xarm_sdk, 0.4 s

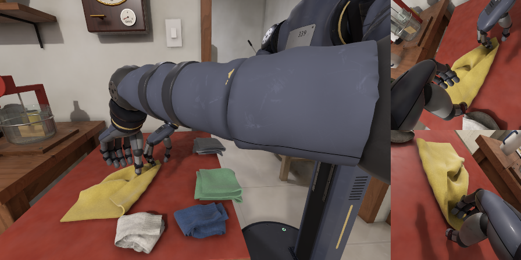R 546 -41 824, 4 1 -100, 88 47 4, 31, tips 15 25 125, 21 71 125, 4 69 125, -13 68 122, -28 70 109. L 570 159 930, -1 0 -100, -67 74 1, 43, tips 15 -18 124, 21 -76 125, 4 -76 125, -13 -77 122, -28 -79 109. Base. Camera 417 548 1161, -1 -94 -35, -100 2 -3
right.set_servo_cartesian([545.7, -40.9, 823.9, 177.8, 0.4, 117.9])
right.set_gripper_position(271)
right.move_thumb(14.9, 24.6, 124.5)
right.move_index(21.0, 70.7, 125.3)
right.move_middle(3.9, 69.5, 125.4)
right.move_ring(-12.6, 67.6, 121.6)
right.move_little(-27.6, 70.0, 109.4)
left.set_servo_cartesian([570.4, 159.0, 929.8, 179.6, -0.2, -138.0])
left.set_gripper_position(381)
left.move_thumb(14.7, -17.9, 124.0)
left.move_index(20.8, -75.7, 125.3)
left.move_middle(4.0, -76.1, 125.2)
left.move_ring(-12.6, -76.6, 121.6)
left.move_little(-27.7, -78.7, 109.4)
base.move(0.0, 0.0, 0.0)

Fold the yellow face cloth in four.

right.set_servo_cartesian([551.5, -38.1, 820.1, 177.8, 0.4, 117.9])
right.set_gripper_position(393)
right.move_thumb(15.0, 16.9, 124.3)
right.move_index(21.0, 76.6, 125.2)
right.move_middle(3.9, 76.3, 125.2)
right.move_ring(-12.6, 76.5, 121.6)
right.move_little(-27.7, 79.3, 109.5)
left.set_servo_cartesian([570.6, 159.0, 929.6, 179.6, -0.2, -138.0])
left.set_gripper_position(383)
left.move_thumb(14.9, -18.2, 124.0)
left.move_index(20.7, -75.8, 125.3)
left.move_middle(4.1, -75.9, 125.2)
left.move_ring(-12.5, -76.2, 121.6)
left.move_little(-27.5, -78.2, 109.3)
